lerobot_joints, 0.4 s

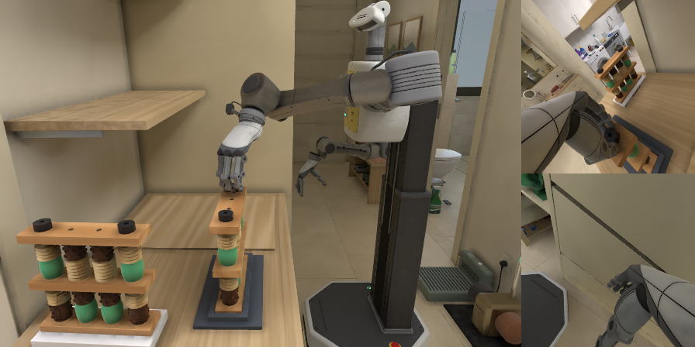R joints -34 17 -26 140 -3 -88 20, 222 -246 792, -38 0 -93, 93 2 -38, 104, tips 9 -10 133, 25 112 135, 7 113 135, -11 113 131. L joints 32 98 -40 123 56 -86 106, 525 575 1117, 0 0 -100, -44 -90 0, 23, tips 15 -31 135, 25 -70 136, 7 -69 136, -11 -66 131. Torso joints 808. Base. Camera 446 1360 1400, 2 -95 -31, -100 -2 -1
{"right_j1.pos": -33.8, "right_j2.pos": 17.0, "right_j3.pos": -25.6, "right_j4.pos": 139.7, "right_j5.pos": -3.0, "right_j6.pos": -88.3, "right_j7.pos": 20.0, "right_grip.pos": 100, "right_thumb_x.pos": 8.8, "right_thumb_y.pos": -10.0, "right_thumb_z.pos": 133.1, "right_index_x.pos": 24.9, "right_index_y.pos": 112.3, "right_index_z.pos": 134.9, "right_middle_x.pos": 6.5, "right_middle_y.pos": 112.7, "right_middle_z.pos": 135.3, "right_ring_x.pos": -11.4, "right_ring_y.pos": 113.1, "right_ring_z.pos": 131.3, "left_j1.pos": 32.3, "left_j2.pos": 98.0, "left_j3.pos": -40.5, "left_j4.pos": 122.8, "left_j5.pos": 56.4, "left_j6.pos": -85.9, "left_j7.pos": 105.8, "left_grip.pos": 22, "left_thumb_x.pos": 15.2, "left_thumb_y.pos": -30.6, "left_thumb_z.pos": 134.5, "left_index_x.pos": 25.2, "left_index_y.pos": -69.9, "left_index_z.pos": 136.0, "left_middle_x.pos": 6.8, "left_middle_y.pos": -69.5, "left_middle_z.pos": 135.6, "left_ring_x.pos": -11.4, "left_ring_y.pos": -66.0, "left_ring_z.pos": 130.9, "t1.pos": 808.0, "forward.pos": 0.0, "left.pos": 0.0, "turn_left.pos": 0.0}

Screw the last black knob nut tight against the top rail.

{"right_j1.pos": -33.7, "right_j2.pos": 17.0, "right_j3.pos": -25.5, "right_j4.pos": 139.7, "right_j5.pos": -2.8, "right_j6.pos": -88.4, "right_j7.pos": 20.0, "right_grip.pos": 100, "right_thumb_x.pos": 8.8, "right_thumb_y.pos": -9.9, "right_thumb_z.pos": 133.1, "right_index_x.pos": 24.9, "right_index_y.pos": 112.2, "right_index_z.pos": 134.9, "right_middle_x.pos": 6.5, "right_middle_y.pos": 112.7, "right_middle_z.pos": 135.4, "right_ring_x.pos": -11.4, "right_ring_y.pos": 113.0, "right_ring_z.pos": 131.4, "left_j1.pos": 22.1, "left_j2.pos": 112.7, "left_j3.pos": -42.2, "left_j4.pos": 121.2, "left_j5.pos": 62.9, "left_j6.pos": -39.6, "left_j7.pos": 65.2, "left_grip.pos": 6, "left_thumb_x.pos": 16.7, "left_thumb_y.pos": -51.0, "left_thumb_z.pos": 128.0, "left_index_x.pos": 23.6, "left_index_y.pos": -55.7, "left_index_z.pos": 131.4, "left_middle_x.pos": 6.5, "left_middle_y.pos": -62.5, "left_middle_z.pos": 132.9, "left_ring_x.pos": -11.4, "left_ring_y.pos": -64.1, "left_ring_z.pos": 130.9, "t1.pos": 807.8, "forward.pos": -0.1, "left.pos": 0.0, "turn_left.pos": 0.0}
